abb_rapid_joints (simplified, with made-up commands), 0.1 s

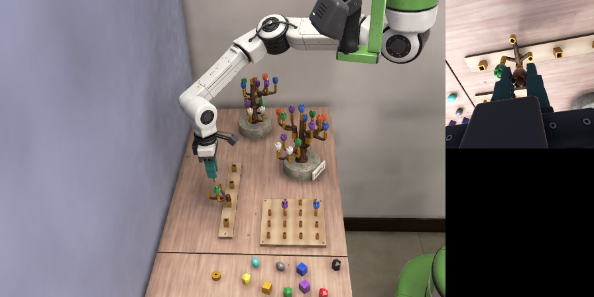R joints 8 88 -118 66 -78 65 -141, 836 246 159, -4 -1 -100, 29 -96 0, 20. Torso joints 532. Base. Camera 246 1300 1149, 37 -71 -60, -92 -39 -10
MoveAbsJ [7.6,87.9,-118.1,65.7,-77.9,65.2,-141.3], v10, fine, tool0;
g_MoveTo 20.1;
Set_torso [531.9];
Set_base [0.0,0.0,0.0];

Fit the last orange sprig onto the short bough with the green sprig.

MoveAbsJ [4.3,85.4,-117.8,58.2,-77.5,65.4,-144.8], v300, fine, tool0;
g_MoveTo 0.0;
Set_base [0.1,-0.1,0.0];
